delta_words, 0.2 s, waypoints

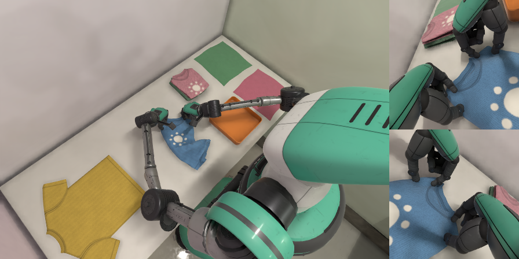R 60 974 559, -6 100 -5, -74 0 67, 13, tips 15 27 124, 15 67 125, 6 44 74, -10 40 66, -22 39 59. L -53 973 531, 9 100 -3, -29 0 -96, 13, tips 14 -27 124, 15 -66 125, 7 -43 74, -10 -40 66, -21 -39 60. Base. Camera 992, 9 88 46, 100 -10 0

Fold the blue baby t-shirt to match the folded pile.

R left 1 down 4 open 1t500499500i500500500m500500500r500500500l501500499 L down 3 open 1t500500500i500500500m500500500r500500500l500500500 B500500500
